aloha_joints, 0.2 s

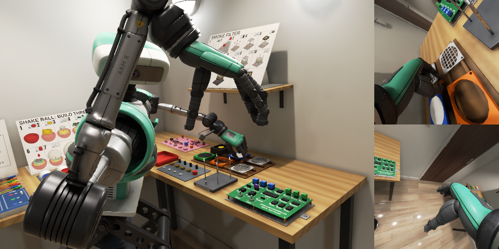R joints -21 80 95 117 99 -115 18, 299 -434 384, 0 -1 -100, 100 0 0, 96, tips 15 -12 123, 21 106 124, 4 106 125, -13 107 122, -28 104 102. L joints 108 89 -113 122 71 -31 -17, 496 310 41, 33 19 -92, -64 77 -7, 14, tips 15 -26 125, 15 -67 126, 6 -43 74, -10 -40 66, -22 -39 59. Torso joints 195. Base. Camera 216 -901 486, 4 98 -21, 99 -6 -9
[1.883, 1.562, -1.976, 2.126, 1.236, -0.543, -0.294, 0.15, 0.015, -0.026, 0.125, 0.015, -0.067, 0.126, 0.006, -0.043, 0.074, -0.010, -0.040, 0.066, -0.022, -0.039, 0.059, -0.367, 1.394, 1.662, 2.041, 1.720, -2.008, 0.316, 1.00, 0.015, -0.012, 0.123, 0.021, 0.106, 0.124, 0.004, 0.106, 0.125, -0.013, 0.107, 0.122, -0.028, 0.104, 0.102, 0.195, 0.000, 0.000, 0.000]

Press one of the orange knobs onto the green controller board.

[1.864, 1.548, -1.986, 2.104, 1.224, -0.515, -0.292, 0.14, 0.015, -0.027, 0.124, 0.015, -0.067, 0.125, 0.006, -0.043, 0.075, -0.010, -0.040, 0.065, -0.021, -0.039, 0.059, -0.367, 1.394, 1.662, 2.041, 1.720, -2.008, 0.316, 1.00, 0.015, -0.012, 0.123, 0.021, 0.106, 0.124, 0.004, 0.106, 0.125, -0.013, 0.107, 0.122, -0.028, 0.104, 0.102, 0.195, 0.000, 0.000, 0.000]
